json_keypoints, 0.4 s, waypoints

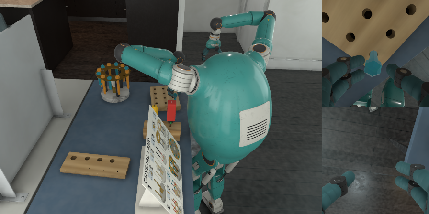R 361 -199 216, 0 0 -100, 34 94 0, 58, tips 0 -38 145, 12 37 147, -12 36 147. L 291 96 100, 0 0 -100, 21 -98 0, 30, tips 0 24 145, 12 -23 146, -12 -23 147. Base. Camera -744 786 933, 69 -40 -60, -48 -87 2
{"right": {"points": [360.9, -198.9, 336.5, 347.5, -235.1, 216.4, 373.8, -162.2, 216.5], "thumb": [0.0, -38.0, 145.2], "index": [11.5, 36.9, 146.8], "middle": [-11.5, 36.4, 146.8]}, "left": {"points": [290.7, 96.2, 219.9, 295.7, 71.5, 99.9, 285.4, 120.2, 99.8], "thumb": [0.0, 24.1, 145.1], "index": [11.5, -22.9, 146.3], "middle": [-11.5, -22.7, 146.6]}, "base": [0.0, 0.0, 0.000]}

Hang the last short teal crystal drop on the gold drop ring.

{"right": {"points": [360.9, -198.9, 336.4, 347.3, -235.4, 216.4, 373.8, -162.0, 216.5], "thumb": [0.0, -37.9, 145.2], "middle": [-11.5, 36.7, 146.8]}, "left": {"points": [290.7, 96.3, 220.0, 294.2, 79.0, 100.1, 287.0, 112.7, 100.0], "thumb": [0.0, 12.7, 142.9], "index": [11.5, -13.1, 144.7], "middle": [-11.5, -13.0, 144.8]}}
